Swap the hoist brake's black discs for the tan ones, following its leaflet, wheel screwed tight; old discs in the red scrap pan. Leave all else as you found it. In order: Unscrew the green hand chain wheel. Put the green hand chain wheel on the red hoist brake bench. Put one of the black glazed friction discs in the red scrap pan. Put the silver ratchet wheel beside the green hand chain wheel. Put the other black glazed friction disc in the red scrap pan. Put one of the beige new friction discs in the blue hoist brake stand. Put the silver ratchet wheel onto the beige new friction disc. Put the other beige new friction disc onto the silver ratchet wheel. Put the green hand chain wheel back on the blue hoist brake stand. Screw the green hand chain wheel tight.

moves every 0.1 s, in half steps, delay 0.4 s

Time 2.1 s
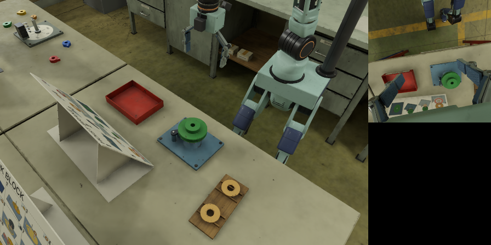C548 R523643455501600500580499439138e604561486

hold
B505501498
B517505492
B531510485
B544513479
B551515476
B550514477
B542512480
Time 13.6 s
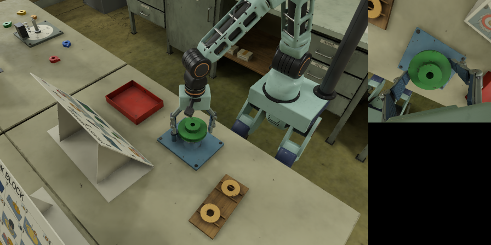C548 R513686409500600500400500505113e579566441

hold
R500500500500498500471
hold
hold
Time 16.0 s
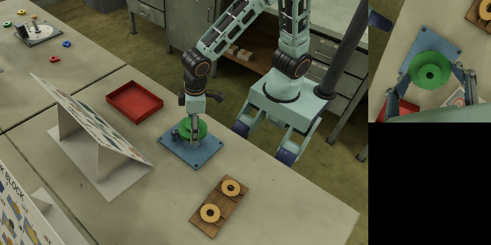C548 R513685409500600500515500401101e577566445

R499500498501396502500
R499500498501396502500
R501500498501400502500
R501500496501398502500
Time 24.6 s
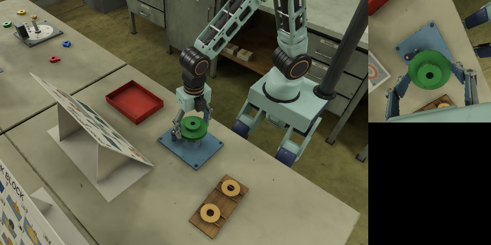C548 R513684409501600500581499558101e573566450

R502498499498436501512
R502498499498464499500
hold
hold
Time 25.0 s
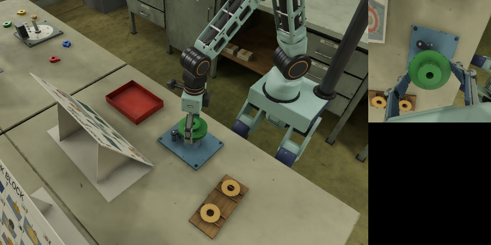C548 R513684409500600501517499599101e572566452

hold
hold
hold
R500500500500544500500
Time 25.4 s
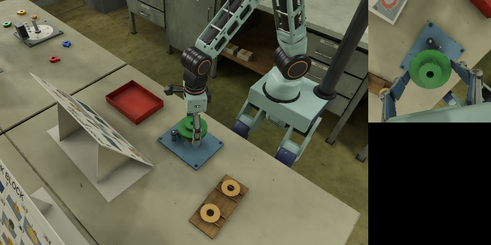C548 R513683409500600500486500599113e572566453

R500500500500586500500
R500500500500602500500
R500500500498602499500
R500500500498604499500
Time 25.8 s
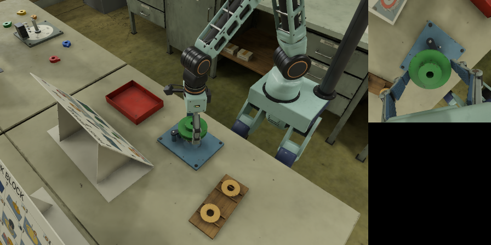C548 R513684409500600500490500599113e572566454

R500502500500604500500
R500502500500600500500
R500500500500600500500
R500500500498600499500
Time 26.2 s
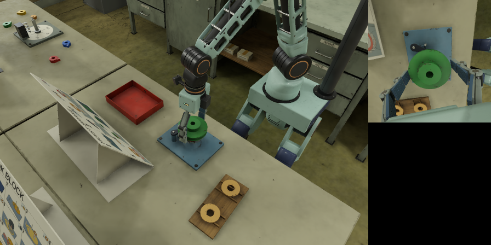C548 R513684409500600500563500578113e574566451

R500500500498602499500
R500500500500602500500
R500500500500602500500
R500500500498604499500
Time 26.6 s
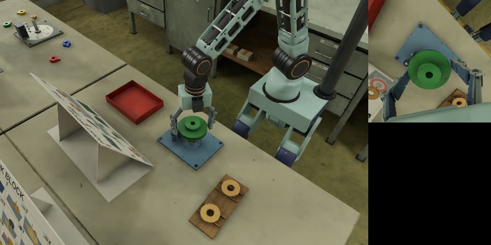C548 R513684409500600500599500512113e575565449

R500500500498604499500
R500500500499600498500
R500500500499602498500
R498500499500602500500
